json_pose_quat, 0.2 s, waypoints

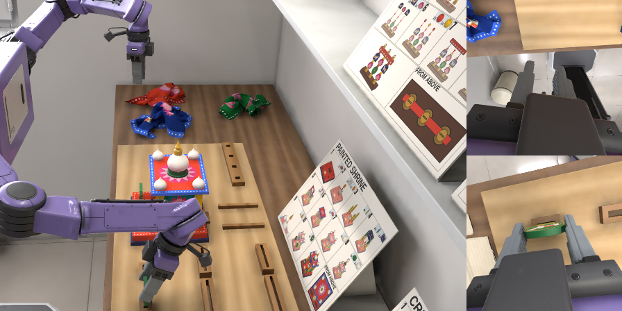R 490 -415 77, -42 -3 -91, -7 100 0, 55. L 428 287 299, 0 0 -100, -17 -99 0, 29. Base. Camera 563 -1438 1012, 9 86 -50, 100 -7 6
{"right": {"position": [0.490, -0.415, 0.077], "rotation": [0.213, 0.034, -0.976, 0.009], "gripper": 0.055}, "left": {"position": [0.428, 0.287, 0.299], "rotation": [0.001, 0.996, -0.086, 0.001], "gripper": 0.029}, "base": [0.000, 0.000, 0.000]}

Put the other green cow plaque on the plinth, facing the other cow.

{"right": {"position": [0.487, -0.390, 0.109], "rotation": [0.214, -0.087, -0.973, -0.019], "gripper": 0.045}}
